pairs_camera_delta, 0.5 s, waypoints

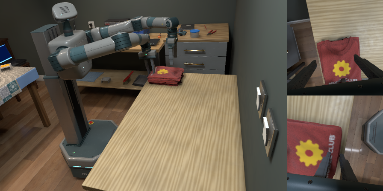R 60 -180 1693, 22 86 47, -93 3 37, 31. L 216 -263 1607, 10 86 51, -31 51 -80, 126. Base. Camera 1572, -10 -85 -51

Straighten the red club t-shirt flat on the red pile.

R: position x=+6 y=+0 z=-2 rotation rx=+0.1 ry=-0.1 rz=+0.0 grip=-8 | L: position x=+0 y=+1 z=+0 | base forward=+0 left=+0 turn_left=+0.0
